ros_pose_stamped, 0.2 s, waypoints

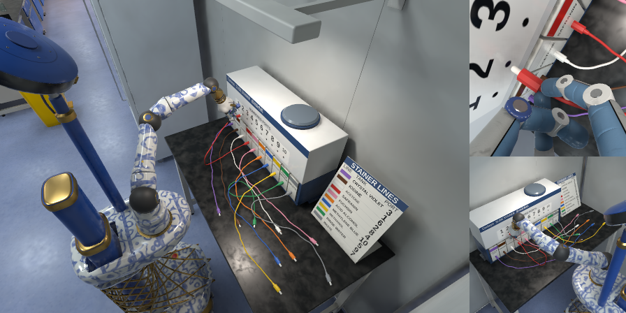R 628 297 1046, 45 -1 -89, -89 3 -45, 14, tips 0 28 102, 6 -2 142, -10 -1 144. Base. Camera 114 -739 1892, 31 64 -70, 88 -47 -3
pose: {position: {x: 0.6284, y: 0.2970, z: 1.0458}, orientation: {x: -0.676, y: 0.700, z: -0.165, w: 0.164}}
gripper: {position: 0.0136}
thumb: {thumb_x: 0.0000, thumb_y: 0.0282, thumb_z: 0.1020}
index: {index_x: 0.0058, index_y: -0.0019, index_z: 0.1417}
middle: {middle_x: -0.0100, middle_y: -0.0012, middle_z: 0.1441}
base: {forward: 0.0000, left: 0.0000, turn_left: 0.000}

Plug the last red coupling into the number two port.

pose: {position: {x: 0.6327, y: 0.2974, z: 1.0455}, orientation: {x: -0.676, y: 0.700, z: -0.164, w: 0.164}}
gripper: {position: 0.0176}
thumb: {thumb_x: 0.0000, thumb_y: 0.0280, thumb_z: 0.1018}
index: {index_x: -0.0123, index_y: -0.0027, index_z: 0.1307}
middle: {middle_x: 0.0083, middle_y: -0.0032, middle_z: 0.1340}
base: {forward: 0.0002, left: 0.0000, turn_left: 0.000}
